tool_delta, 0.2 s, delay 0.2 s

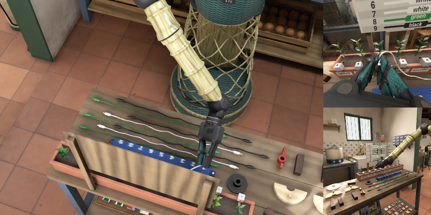R 154 1333 573, -25 44 -86, -84 35 42, 11. Base. Camera 2308, 0 85 52, 100 0 0

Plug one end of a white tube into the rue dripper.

R514510500503528477489 B500500500
